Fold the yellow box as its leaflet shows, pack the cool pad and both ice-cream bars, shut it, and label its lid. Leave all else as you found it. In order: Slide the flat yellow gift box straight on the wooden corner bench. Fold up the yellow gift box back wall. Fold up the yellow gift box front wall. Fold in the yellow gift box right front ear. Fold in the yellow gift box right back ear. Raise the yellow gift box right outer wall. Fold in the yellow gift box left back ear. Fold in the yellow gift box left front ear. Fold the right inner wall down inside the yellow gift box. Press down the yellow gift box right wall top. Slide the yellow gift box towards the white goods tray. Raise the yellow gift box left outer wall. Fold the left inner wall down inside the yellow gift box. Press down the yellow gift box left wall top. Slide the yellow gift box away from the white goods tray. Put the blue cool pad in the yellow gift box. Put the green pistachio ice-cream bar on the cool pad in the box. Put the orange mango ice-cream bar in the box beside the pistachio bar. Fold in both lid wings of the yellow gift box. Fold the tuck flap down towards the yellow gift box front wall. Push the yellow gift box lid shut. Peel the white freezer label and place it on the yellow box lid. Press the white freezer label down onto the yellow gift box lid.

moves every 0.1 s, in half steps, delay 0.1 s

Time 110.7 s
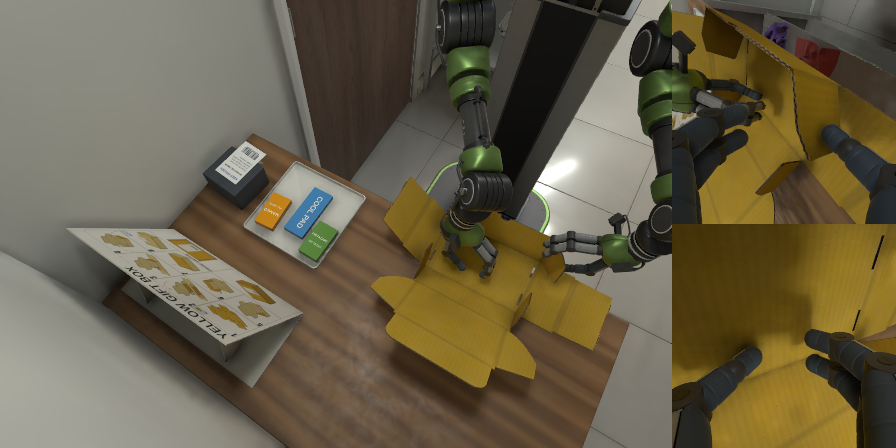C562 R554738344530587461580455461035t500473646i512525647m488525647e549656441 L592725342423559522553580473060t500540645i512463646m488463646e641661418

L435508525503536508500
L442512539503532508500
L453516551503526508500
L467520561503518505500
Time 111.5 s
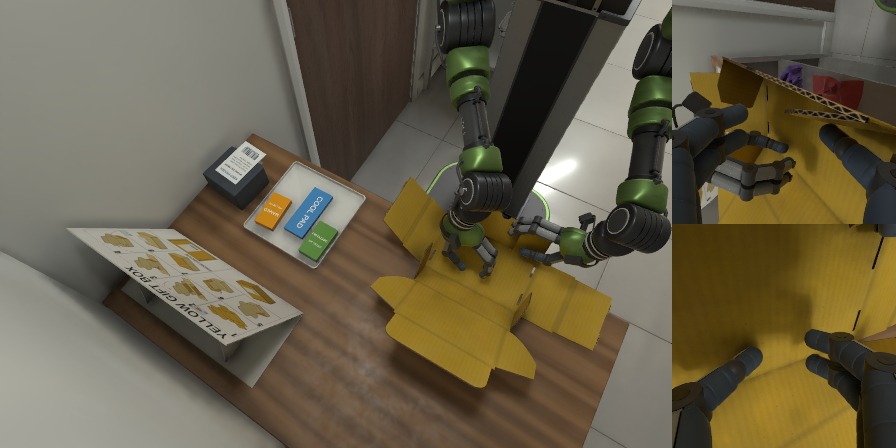C562 R554738344530587461580455461035t500473646i512525647m488525647e549656441 L580730357427554542542583464059t500539646i512463646m488463646e642661417

L497504507
hold
Rt500481502
hold
L501498494t500501500
L505492482500498500500
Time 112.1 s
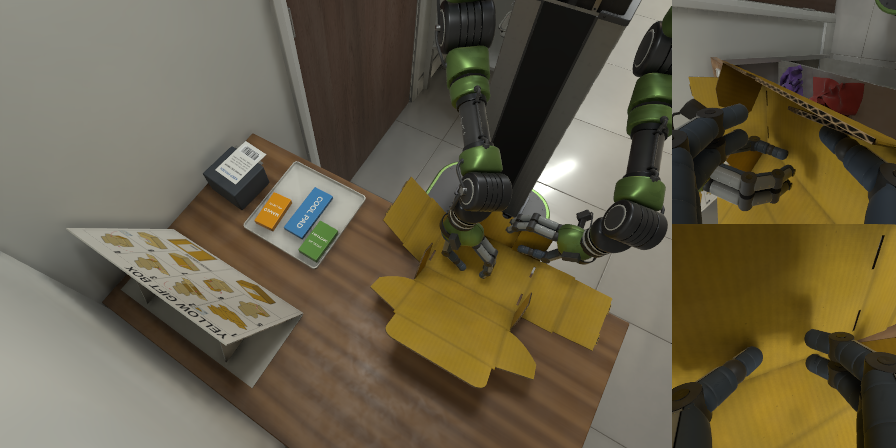C562 R554738344530587461580455461035t500473646i512525647m488525647e549656441 L580730357427554542542584464059t500538645i512463646m488463646e642661418

L512482465499494498500
L523472445498490497500
L541470439498486497500
L560472442498486497500t500501501
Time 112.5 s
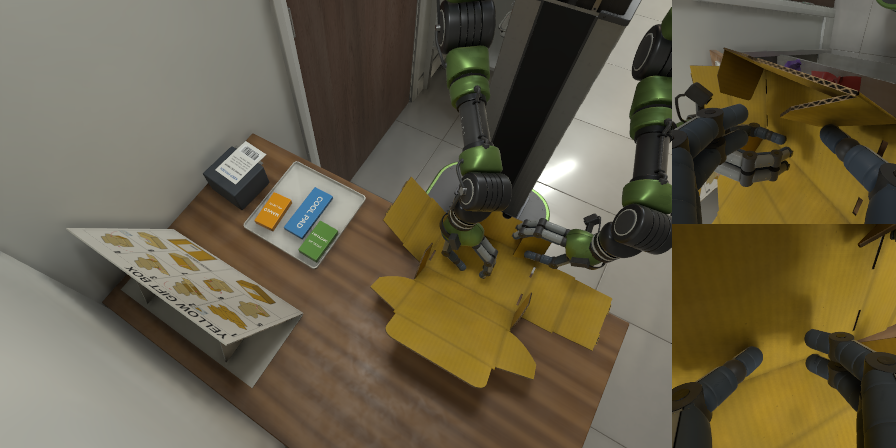C562 R554738344530587461580455461034t500474645i512525647m488525647e549656441 L584727350426555538544583465059t500539645i512463646m488463646e641661415

L564480449504484495500
L556486450510482490500
L540490451519478485500t500502500i500497500m500497500
L527494455528476481500
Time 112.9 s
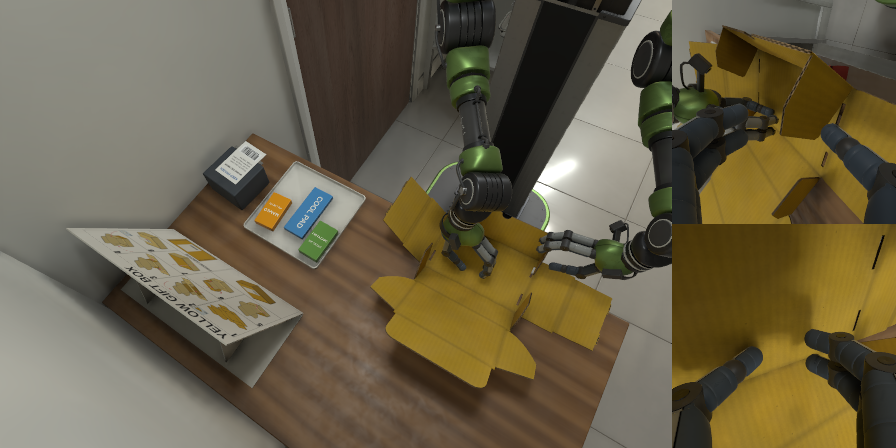C562 R554738344530587461580455462035t500473645i512525647m488525647e549656441 L593724341424557532551582474061t500540646i512462646m488462646e640661411

L522496461530474477500
L519494468532472476500
L516492474531472474500t500503500i500496500m500496500
L509488477530472473500
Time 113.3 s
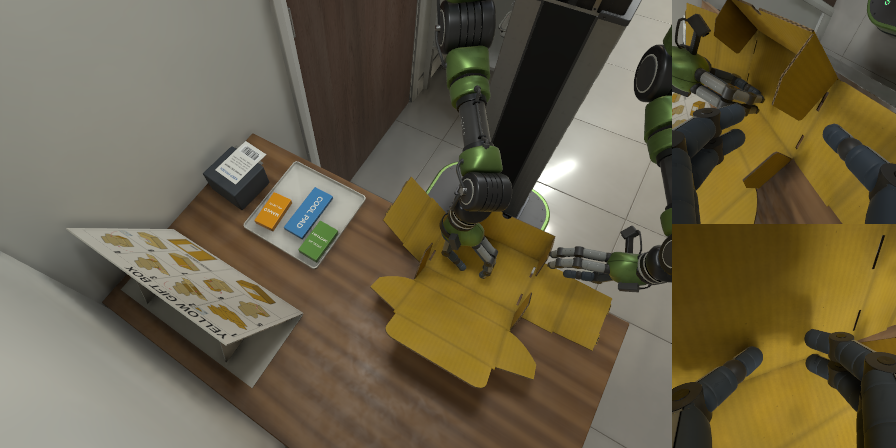C562 R554738344530587461580455461034t500474645i512525647m488525647e549656441 L597723336427561531563577498066t500542646i512459646m488459646e638661403

L493486476527472469500t500505500i500495500m500495500
Rt500480502 L478484471526472468500
L469484468525474469500
L465484470520476472500
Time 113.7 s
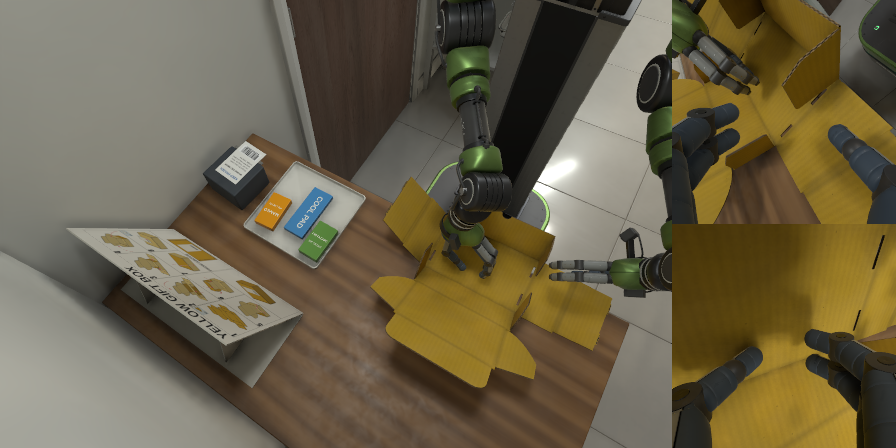C562 R554738344530587461580455461035t500473645i512525647m488525647e549656441 L595721331433568530574564520075t500547646i512455646m488455646e636660394

L473488477514482478500i500499500m500499500
hold
L492496496
hold
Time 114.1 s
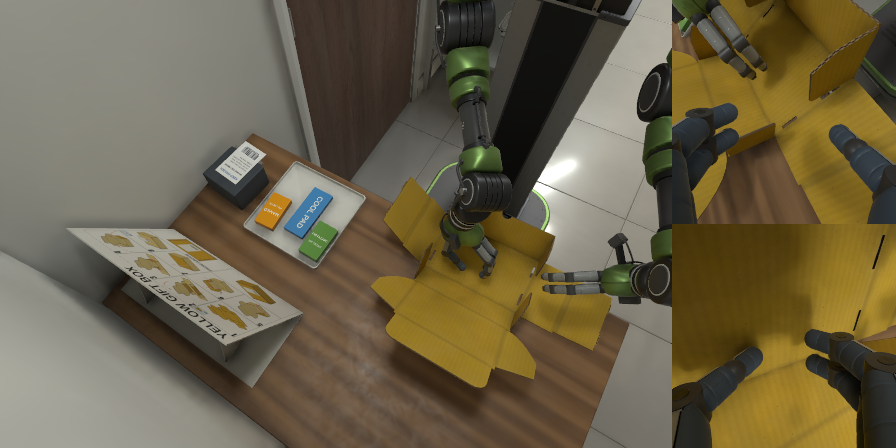C562 R554738344530587461580455461034t500474645i512525647m488525647e549656441 L592719328438572529578555530075t500547646i512454646m488454646e634658389

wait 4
L497500499
hold
hold
hold
L490506492504496499500
L484514480509492499500t500504500i500496500m500496500
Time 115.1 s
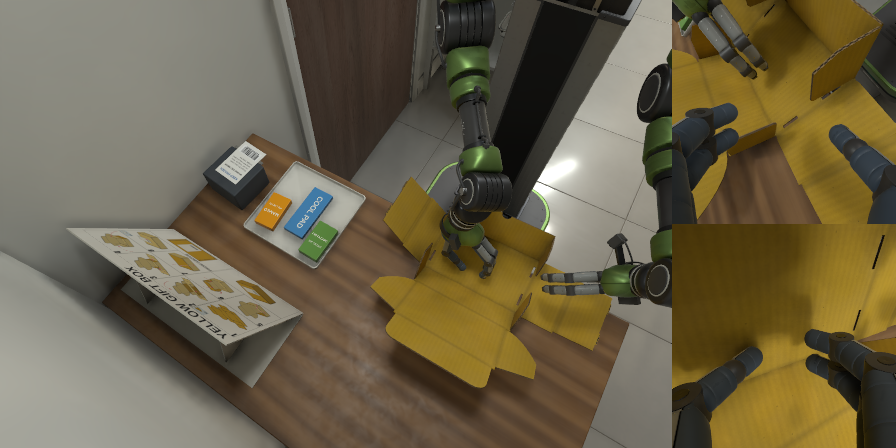C562 R554738344530587461580455461035t500473645i512525647m488525647e549656441 L592719328438572529578555530076t500547646i512454646m488454646e634658389

L476522468513488498500
L470528460516484499500t500504500i500496500m500496500
L468530456519482499500t500503500i500497500m500497500
L464530454521482498500t500504500i500496500m500496500
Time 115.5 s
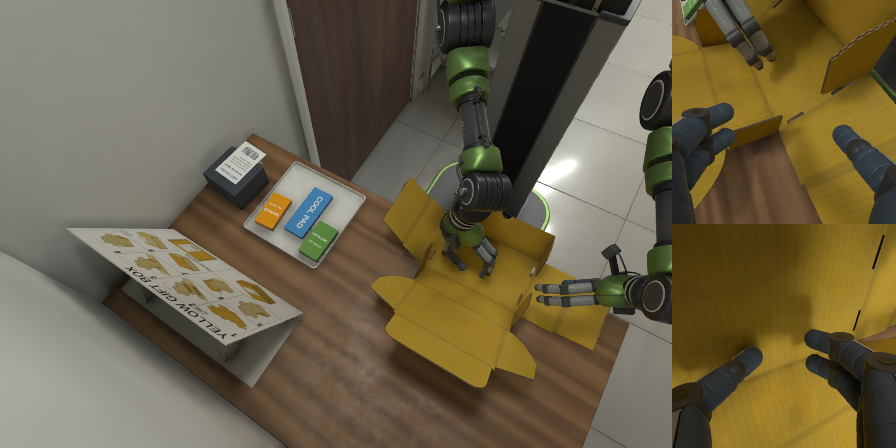C562 R554738344530587461580455461035t500473645i512525647m488525647e549656441 L588723323436570530576552539083t500551646i512450646m488450646e631655378

L464530454521480495500
L464528457518480495500t500504500i500496500m500496500
L467526469515484494500t500503500i500496500m500496500
L472526483512488497500t500504500i500496500m500496500
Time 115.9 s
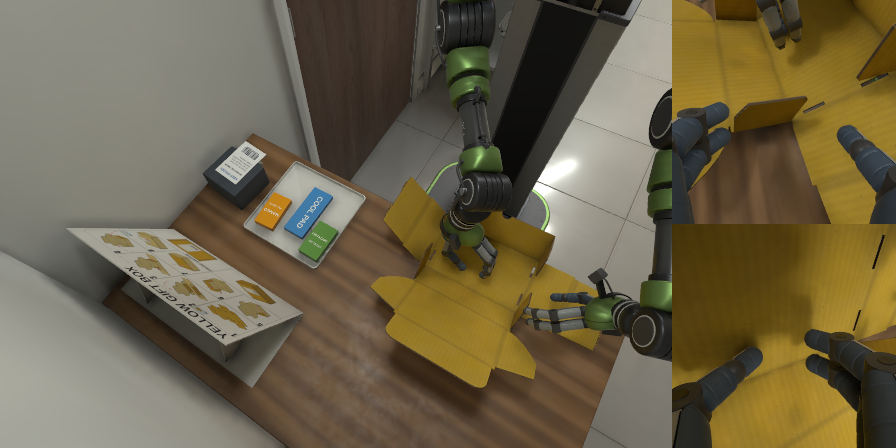C562 R554738344530587461580455461035t500473645i512525647m488525647e549656441 L582728315433568531571546553092t500555646i512446647m488446647e627647363

L479526502508492497500t500504500i500496500m500496500
L488524518t500504500i500496500m500496500
L501522530t500504500i500496500m500496500
L513518537t500504500i500495500m500495500
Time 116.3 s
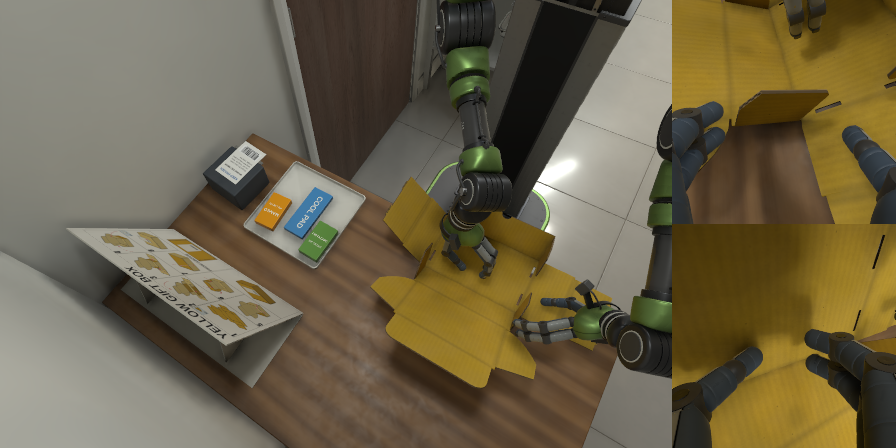C562 R554738344530587461580455461034t500474645i512525647m488525647e549656441 L579732315433567531570542558101t500560646i512442647m488442647e625644360

L519510538501498497500t500504500i500496500m500496500
L521504539502498496500t500505500i500495500m500495500
L521498539i500496500m500496500
Rt500480503 L523498540505498497500t500505499i500496500m500496500
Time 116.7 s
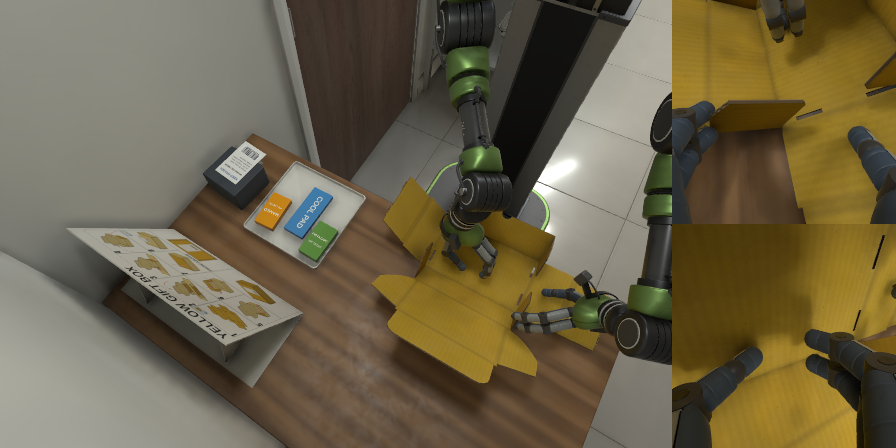C562 R554738344530587461580455461035t500473645i512525647m488525647e549656441 L582734321433568531569541559114t500565646i512433646m488434646e628650368

L521498541505496497500i500498501m500497501
L522500543505494494500t500505500i500498501m500497501
L521504546505492494500i500500501
L521506549507488493500t500504500i500500502m500502502
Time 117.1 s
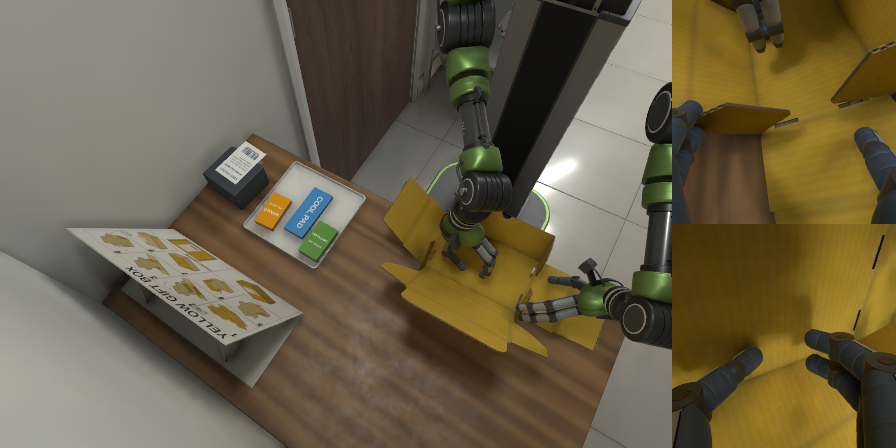C562 R554738344530587461580455461035t500473646i512525647m488525647e549656441 L586733327434569530568539562126t500571645i512425645m488423645e631654377

L519510550507486493500t500504500i500501502m500504503
L516510552509482492500i500504503m500507504
L508510548509476492500m500510505
L498506543510470490500i500510504m500510504
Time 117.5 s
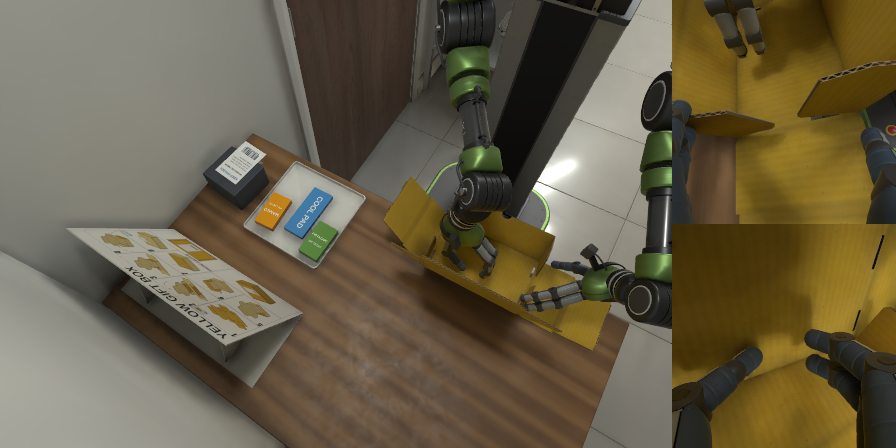C562 R554738344530587461580455461035t500473646i512525647m488525647e549656441 L589734334433569526563535569126t500575645i512419644m488420645e634658387

L487504538512462492500i500511505m500510504
L481502532513458491500i500511505
L475500527515458490500i500510504m500509503
L474498518518462490500i500509503
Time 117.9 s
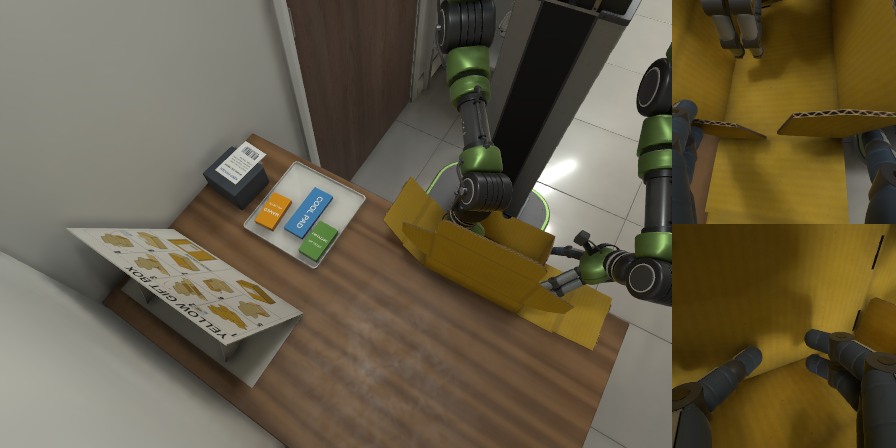C562 R554738344530587461580455462035t500473646i512525647m488525647e549656441 L588734340431571514548530582126t500576645i512425647m488425647e636660397

L472496509514472493500
Rt500481502 L476498500513482494500t500499500
L479500495508490494500
L484500491t500499500i500502500m500504501
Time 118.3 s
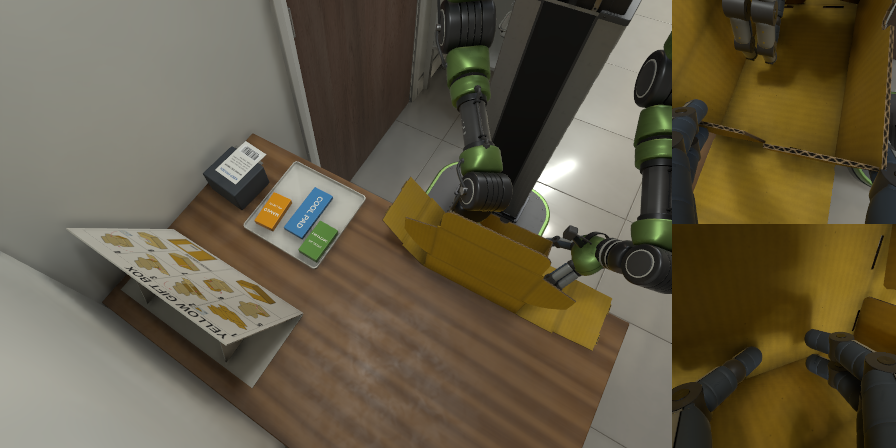C562 R554738344530587461580455462035t500473646i512525647m488525647e549656441 L585732341431572508535524590126t500576645i512429648m488428648e637660399

L487502495507498496500i500502500m500503501
L491504497t500499501i500501500m500502501
hold
Li500501501m500502501
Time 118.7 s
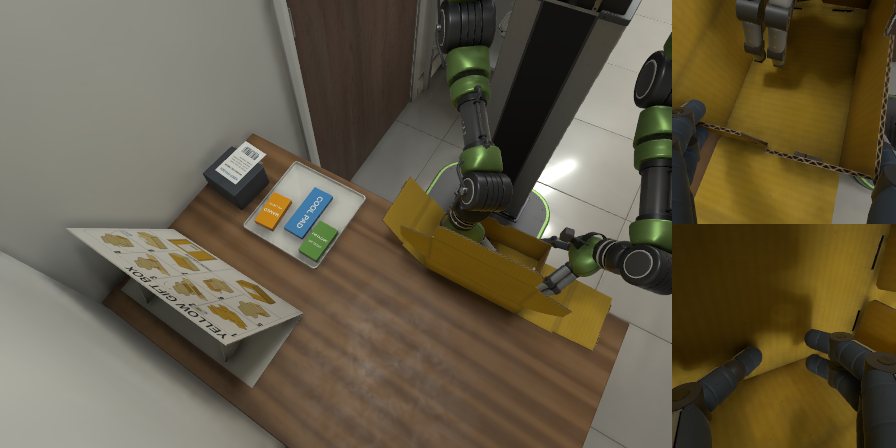C562 R554738344530587461580455462035t500473646i512525647m488525647e549656441 L584732340432573507534523591126t500575645i512428647m488428647e636660399

Rt500482502 Lm500502501
Li500502501
Lt500499500
R496516505
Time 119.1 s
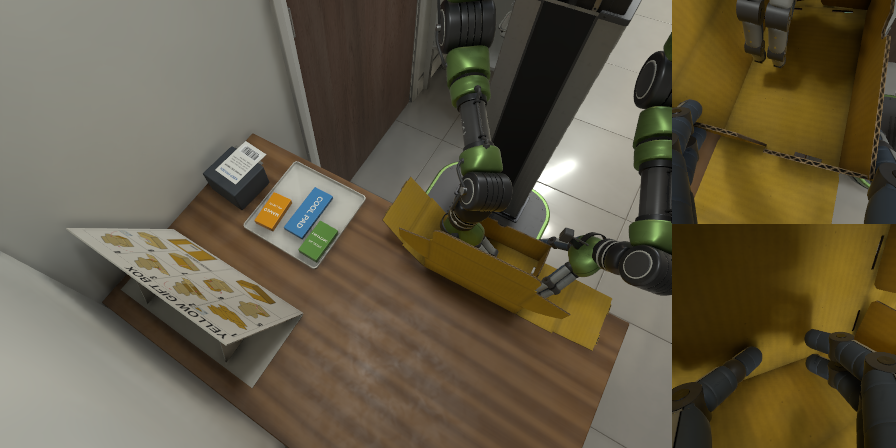C562 R554738344530587461580455462035t500473646i512525647m488525647e549656441 L583732340432573507534522591126t500575646i512426647m488426647e636660398

R496506505
R496492505 Lm500502501
R496474508
R495454511499502498500t500485501
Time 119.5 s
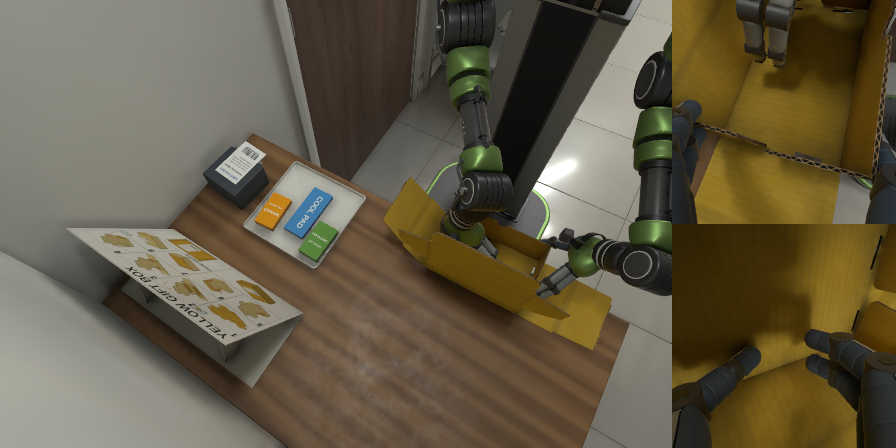C562 R554737344530587461580454462041t500467647i512525647m488525647e549656442 L583732339432573507534522591126t500574646i512425646m488426647e636660399

R492426520496504498500t500493500 Lt500501500
R488404532492506496500t500510499 Lm500503501
R478396549494508492500t500515498 Li500505502
R462400562495508486500t500499498 Lt500499500
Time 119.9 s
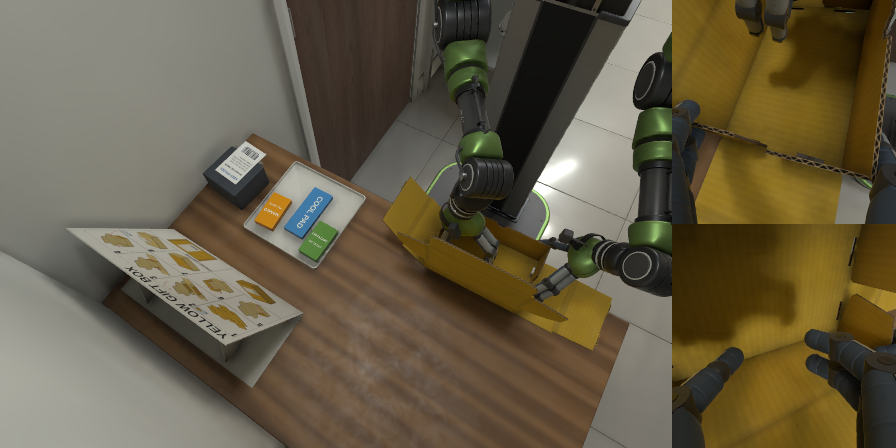C562 R552725347531586458579453461046t500462647i512525647m488525647e548659451 L583732339432573507534522591126t500576645i512425646m488426647e636660399

R437416574499508477500t500506499i500503500m500503500
R418434585500506471500t500505499i500502500m500502500 Li500505502
R405448591498504465500i500501500m500501500
R400454595495504465500t500503500i500501500m500501500 Li500506502
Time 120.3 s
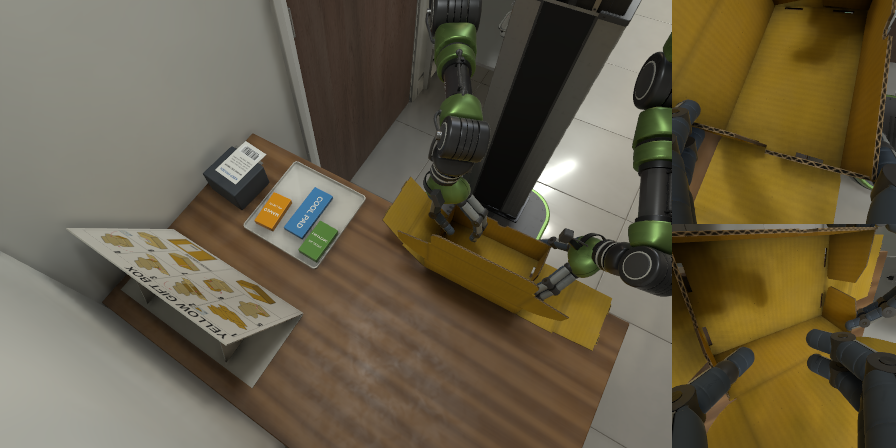C562 R542712359539581456570443458040t500470646i512527647m488527647e546661463 L583732339432573507534522591126t500575645i512425646m488426647e636660398

R398462596491506465500
R399470597486510469500 Lm500504501
R398486599480512470500
R397500597476514472500
